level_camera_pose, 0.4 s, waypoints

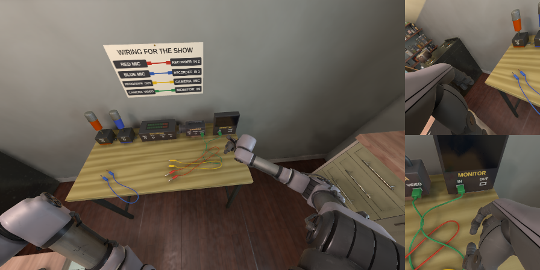R 143 706 491, -51 86 -4, 40 28 87, 6, tips 16 30 107, 22 59 108, 5 44 73, -11 40 65, -27 38 58. L -447 469 73, -3 100 9, 92 7 -40, 96, tips 15 12 123, 26 -105 124, 5 -106 125, -16 -106 122, -40 -102 103. Base. Head -46 49. Camera 780, 0 75 66, 100 0 0
R536677373449586496540528587006t500500500i500500500m500500500r500500500l500500500 L388617268497600509592507460096t500500500i500500500m500500500r500500500l500500500 B500500500 E500500

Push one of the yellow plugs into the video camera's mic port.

R533678369463593493519515597011t500498501i500505502m500500501r500500501l500500502
